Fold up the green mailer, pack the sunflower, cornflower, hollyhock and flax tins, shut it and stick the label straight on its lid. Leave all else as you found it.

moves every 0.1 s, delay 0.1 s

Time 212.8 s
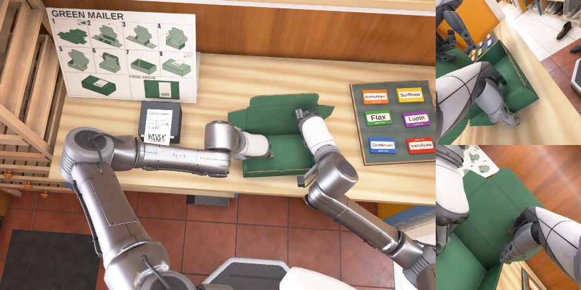C571 R558782361501587549468454583012t516531622i518570624m507547580r489543571e629775257 L524809343498600507400498493058t510500634i512399635m507453580r489457571e426719317

R501509528483500501500i499500500e498481540 Li503505501
R502512524482500501500i499501500
R502510517486500500500 Li504505501
Li505505502
hold
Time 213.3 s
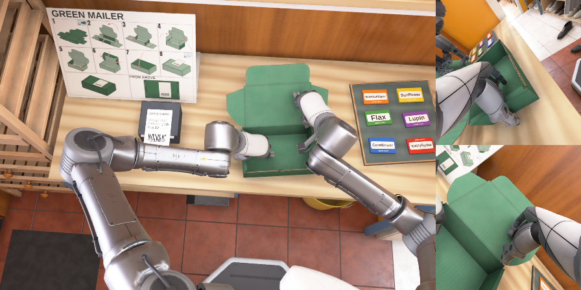C571 R558787372499597524468477592011t516531623i518570623m507547580r489543571e628766276 L524809343498600507400498492058t510500634i513398635m507453580r489457571e425720316

Li505506502
Ri499502501 Li505506502
Lt500498500
R502493490499498500500t500497500i499506501 L497506497t501495500i503505500
R505480473499495500500t499493500i498511500 L497499496499499505500t501494500i502504500
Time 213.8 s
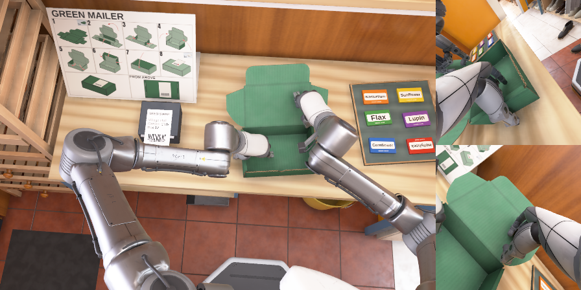C571 R558787371499597524468477592012t516531623i518570624m507547580r489543571e628765276 L524809344497600507400498492058t510499634i515398635m507453580r489457571e425720316

R514479461496496501500t498490500i497515500 L497492496499498505500t501494500
R525487456491502501500t498489502i497517501 L497485496500497504500t501494498i501508501
R535496456487508501500t498489505i499513504 L498481497500497502500t502493495i500506499
R541501459485510501500t497487508i500504507e527494478 L498482497500498501500i500505498
R547501468487510500500t497490509i501502509e530490478 L498488497499499501500t501496495i500505496
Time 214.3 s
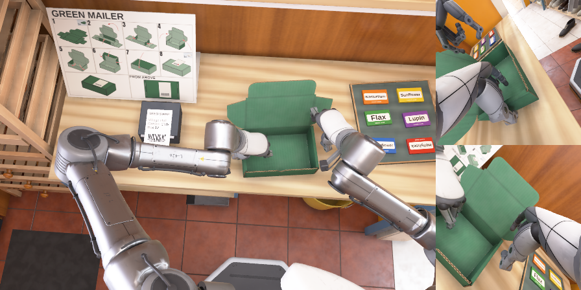C571 R570781350497599511471489595037t514516626i515592627m507547580r489543571e640764267 L522803342493600506401494487043t513488630i517406635m507453580r489457571e423717316

R553498480491509500500t498491506i501504507e532486477 L496496496t501496495i500504495
R558496489495508500500t499494503e534483476 L495501495498500501500t501496495i500504495
R561493495497507500500t499498501 L495502494t501496496i500504495
R546494498499505499500 L495502494498500500500t501497497i500505495
R520496499 L495502495498500500500i500505495
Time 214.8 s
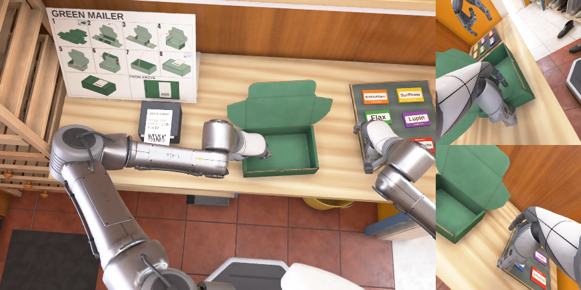C571 R600779342497600500486500599050t511505634i516596635m507547580r489543571e657757253 L520801340492600504401493487033t514482623i517414627m507453580r489457571e421715316

R503499499 L494502495498500501500i500505497
L494502495498499501500t500499500i500504499
L495502495498499500500i500504500
L496502495498500500500t500498500i500505500
L497502495t501496500i501505500
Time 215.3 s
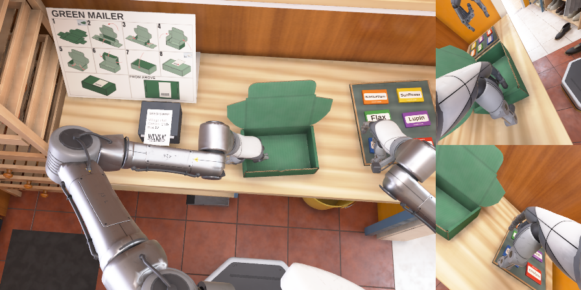C571 R602779342498600500487500599050t511506634i516596635m507547580r489543571e660755251 L517802338491600500401491486027t515481622i517421624m507453580r489457571e420714315

L498502497i501505500
L498503498t501497500i501505500
L499503499t501496500i501505500
Lt500496500i500505500
R500499499 L499501499t501496500i500505500
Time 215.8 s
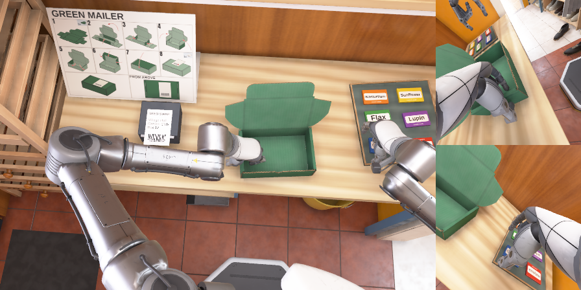C571 R602779342498600500487500599050t511506634i516596635m507547580r489543571e660755251 L517804337491600499401491487018t515475622i518429624m507453580r489457571e420714315

Lt501496500i500505500
Lt501495500i501505500
Li501505500
L500499499t501496500i501505500
Lt500501500i500505500
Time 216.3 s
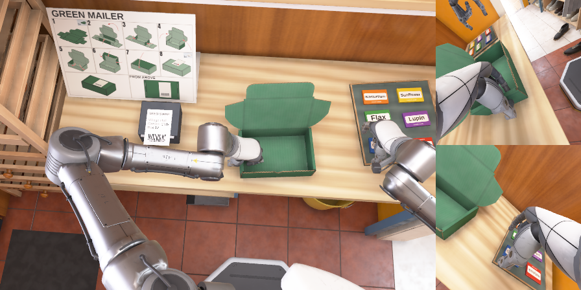C571 R602778342498600500487500599050t511506634i516596635m507547580r489543571e660755251 L517804337491600499401491487008t516470622i519437624m507453580r489457571e419714314

Li500505500
Rt500498500i501503501m500500506r500500502 Li500505500
Rt499493500i504508501m499503523r499499517 Lt500499500i500503500
Rt498488500i506513500m498527546r498515545 Lt500496499i500503498m500500499r500500499
Rt498487499i507512499m499553548r498547557 Lt500495499m500500497r500500497
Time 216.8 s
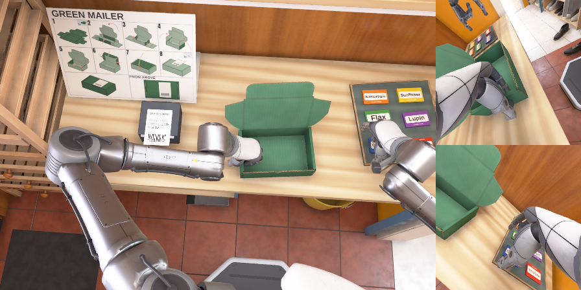C571 R602779342498600500487500599057t510501634i519602636m506547596r489541581e660755251 L517804337491600499401491487007t516470622i519442624m507453580r489457571e420714314

Rt499491499m501554530r500563541 Lm500500496
Rr501555515 Li500501500r500500497
Rm501520500 Lm500500497r500499497
Rr501512499 Lm500500497
Lt500496499i500501499
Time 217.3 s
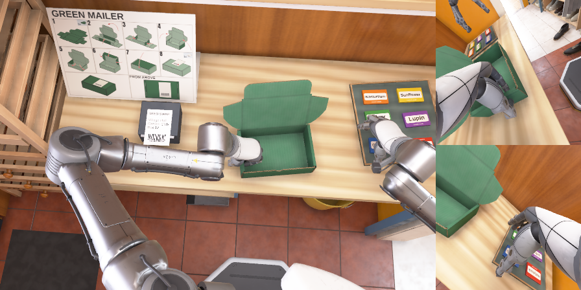C571 R602779342498600500487500599104t509490633i524612635m506609636r488610632e660755251 L517804337491600499401491487004t517469622i520444623m507452576r489456566e420714315

R503500502500501500500t501504501i500498501m500497500r500498500 Lt501487496i502510494
R516503514t501508501i500495501m500492500r500493500 L498499498t502478492i504517488m500501498r500500498
R528506526500502500500t502510501i500492501m500489500r500490500 L497499498500499500500t502476491i504519487m500500497r500499497
R534508532t502510500i501490500m500489500r500489500 L496499499t502476491i504519487
R535508533500502500500t502509500i501490500m500489500r500489500 L496499499500499500500t502476491m500500497r500499497
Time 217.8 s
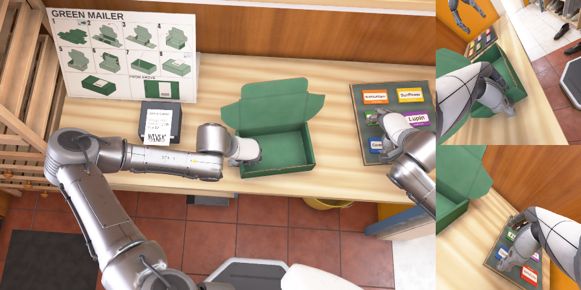C571 R611781349498600499489500599088t510499634i524605636m506603635r489604632e661753252 L516804337491600499401491486001t517466621i520446622m507452572r489455564e419714314

R535507532501502500500t502509500i500491499m500490500r500489500 L496498498500499500500t502477491m500500497
R534507532501503500500t501504500i500491500m500495500r500496500 L496498498t502477491i504520486m500500497r500499498
R534506532t501503500i500497500m500496500r500496500 L498499500500501500500t502477491
R535507532501502500500t500503500i500496500 L499499502500503500500t502478491
R535507532501503500500t500504500i500498500 L500499504500504500500t502477491m500500499
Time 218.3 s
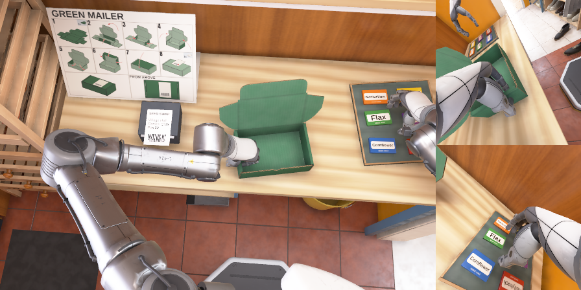C571 R630785367497600499492501600067t512509634i525593636m506592636r489593632e663748259 L514804337491600499401491486000t517465622i520445622m507452569r489454561e417714313

R535507532t501515499i499491499m500495499 L501500503499505501500t502478491
R534507532501502499500t500501500i500499500m501500500 L501499503499505501500t502478491
R534507532501503499500i500501500m500501500 L500499503500504500500t502478491
R534506532t499493500 L500499502500504500500t502477491
R530505529501502499500 L500499501500504500500t502477491e511489510
